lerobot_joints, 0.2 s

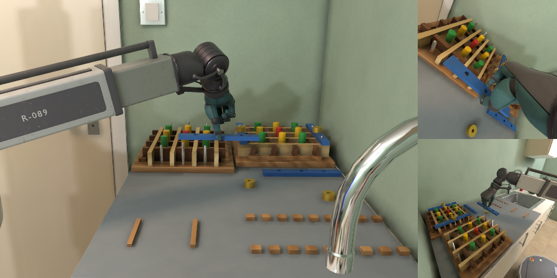R joints -11 102 112 27 -77 -65, 669 203 1045, 15 -9 -98, 30 95 -4, 2, tips 15 32 122, 15 66 123, 7 33 70, -8 29 64, -17 31 57. Torso joints 629. Base. Camera 367 -769 1338, 26 92 -29, 96 -27 1
{"j1.pos": -10.8, "j2.pos": 101.6, "j3.pos": 111.8, "j4.pos": 26.8, "j5.pos": -77.1, "j6.pos": -65.4, "grip.pos": 2, "thumb_x.pos": 15.1, "thumb_y.pos": 32.1, "thumb_z.pos": 121.8, "index_x.pos": 15.2, "index_y.pos": 65.7, "index_z.pos": 122.6, "middle_x.pos": 7.0, "middle_y.pos": 33.0, "middle_z.pos": 70.5, "ring_x.pos": -8.1, "ring_y.pos": 28.9, "ring_z.pos": 64.4, "little_x.pos": -17.1, "little_y.pos": 31.3, "little_z.pos": 56.7, "t1.pos": 629.5, "forward.pos": 0.0, "left.pos": 0.0, "turn_left.pos": 0.0}

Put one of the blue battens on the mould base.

{"j1.pos": -15.0, "j2.pos": 102.3, "j3.pos": 77.3, "j4.pos": 25.7, "j5.pos": -76.0, "j6.pos": -61.9, "grip.pos": 0, "thumb_x.pos": 16.4, "thumb_y.pos": 46.3, "thumb_z.pos": 116.8, "index_x.pos": 17.3, "index_y.pos": 49.8, "index_z.pos": 118.7, "middle_x.pos": 6.9, "middle_y.pos": 32.9, "middle_z.pos": 70.7, "ring_x.pos": -7.7, "ring_y.pos": 28.8, "ring_z.pos": 63.5, "little_x.pos": -16.5, "little_y.pos": 31.2, "little_z.pos": 57.4, "t1.pos": 629.5, "forward.pos": 0.2, "left.pos": -0.1, "turn_left.pos": 0.0}
